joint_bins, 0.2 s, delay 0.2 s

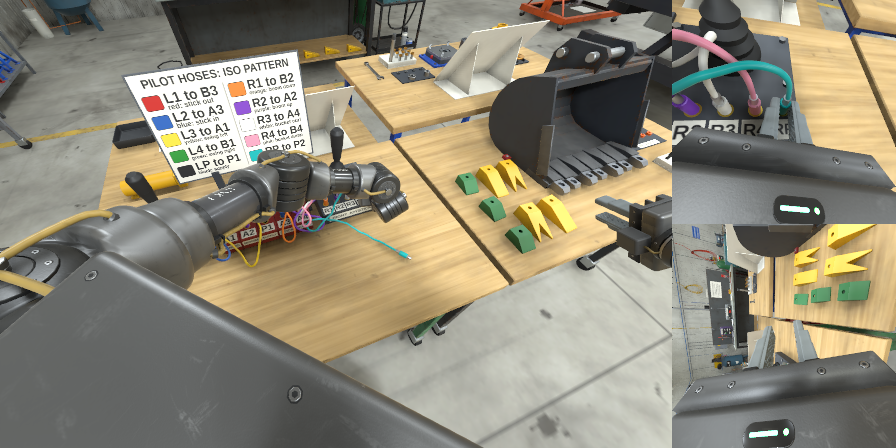R joints 79 65 -88 116 -20 -28 -21, 634 -302 306, 83 35 -44, -20 -56 -81, 27. L joints 66 9 -92 58 -49 -71 -27, 718 191 70, 68 46 -57, 56 -83 0, 13. Torso joints 807. Base. Head 25 53. Camera 116 31 694, 54 26 -80, 42 -91 0

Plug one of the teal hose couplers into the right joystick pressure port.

128 128 128 128 128 128 128 63 128 128 128 129 127 127 128 54 128 128 128 128 128 128
